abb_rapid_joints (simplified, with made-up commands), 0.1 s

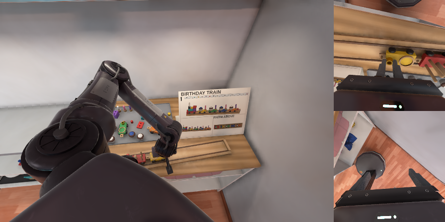R joints 27 121 -29 144 -68 17 132, 264 -361 272, 0 0 -100, 0 -100 0, 110. L joints 81 52 -124 125 -68 -43 35, 315 264 56, 19 25 -95, -79 61 0, 18. Torso joints 772. Base. Head 42 48. Camera 112 52 721, 49 45 -74, 67 -74 0
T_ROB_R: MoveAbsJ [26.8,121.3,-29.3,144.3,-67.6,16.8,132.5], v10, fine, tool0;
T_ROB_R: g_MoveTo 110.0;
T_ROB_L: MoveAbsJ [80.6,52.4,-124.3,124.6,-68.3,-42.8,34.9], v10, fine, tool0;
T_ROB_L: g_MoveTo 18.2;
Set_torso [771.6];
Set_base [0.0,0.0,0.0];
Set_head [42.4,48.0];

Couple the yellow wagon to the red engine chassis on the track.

T_ROB_L: MoveAbsJ [80.8,53.1,-124.5,125.0,-67.5,-43.1,34.2], v30, fine, tool0;
T_ROB_L: g_MoveTo 31.2;
Set_base [0.0,-0.1,0.0];
